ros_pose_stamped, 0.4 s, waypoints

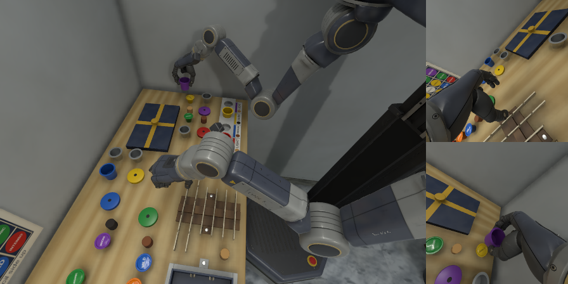R 492 -476 111, 2 -1 -100, 91 -42 2, 35, tips 15 22 124, 24 72 125, 6 72 125, -10 42 58, -22 41 52. L 539 -12 100, 1 -1 -100, -88 48 -1, 65, tips 15 -6 124, 24 -87 125, 7 -87 125, -10 -40 66, -21 -39 60. Base. Camera 484 261 595, -11 -63 -77, -99 13 4
right_pose: {position: {x: 0.4915, y: -0.4760, z: 0.1105}, orientation: {x: 0.844, y: 0.537, z: 0.006, w: 0.011}}
right_gripper: {position: 0.0352}
right_thumb: {thumb_x: 0.0146, thumb_y: 0.0216, thumb_z: 0.1243}
right_index: {index_x: 0.0236, index_y: 0.0717, index_z: 0.1251}
right_middle: {middle_x: 0.0061, middle_y: 0.0718, middle_z: 0.1250}
right_ring: {ring_x: -0.0103, ring_y: 0.0419, ring_z: 0.0575}
right_little: {little_x: -0.0215, little_y: 0.0407, little_z: 0.0524}
left_pose: {position: {x: 0.5389, y: -0.0115, z: 0.1000}, orientation: {x: -0.509, y: 0.861, z: -0.006, w: 0.003}}
left_gripper: {position: 0.0654}
left_thumb: {thumb_x: 0.0151, thumb_y: -0.0065, thumb_z: 0.1241}
left_index: {index_x: 0.0237, index_y: -0.0867, index_z: 0.1252}
left_middle: {middle_x: 0.0068, middle_y: -0.0870, middle_z: 0.1255}
left_ring: {ring_x: -0.0100, ring_y: -0.0405, ring_z: 0.0660}
left_little: {little_x: -0.0211, little_y: -0.0389, little_z: 0.0595}
base: {forward: 0.0000, left: 0.0000, turn_left: 0.000}

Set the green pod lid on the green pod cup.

right_pose: {position: {x: 0.3504, y: -0.4379, z: 0.1048}, orientation: {x: 0.843, y: 0.537, z: 0.005, w: 0.006}}
right_gripper: {position: 0.0203}
right_thumb: {thumb_x: 0.0146, thumb_y: 0.0304, thumb_z: 0.1225}
right_index: {index_x: 0.0231, index_y: 0.0669, index_z: 0.1242}
right_middle: {middle_x: 0.0059, middle_y: 0.0684, middle_z: 0.1240}
right_ring: {ring_x: -0.0105, ring_y: 0.0421, ring_z: 0.0574}
right_little: {little_x: -0.0211, little_y: 0.0407, little_z: 0.0523}
left_pose: {position: {x: 0.6258, y: 0.0505, z: 0.0848}, orientation: {x: -0.607, y: 0.795, z: -0.007, w: 0.005}}
left_gripper: {position: 0.0652}
left_thumb: {thumb_x: 0.0152, thumb_y: -0.0066, thumb_z: 0.1241}
left_index: {index_x: 0.0237, index_y: -0.0869, index_z: 0.1252}
left_middle: {middle_x: 0.0067, middle_y: -0.0872, middle_z: 0.1255}
left_ring: {ring_x: -0.0101, ring_y: -0.0405, ring_z: 0.0659}
left_little: {little_x: -0.0208, little_y: -0.0388, little_z: 0.0596}
base: {forward: 0.0000, left: 0.0001, turn_left: 0.000}
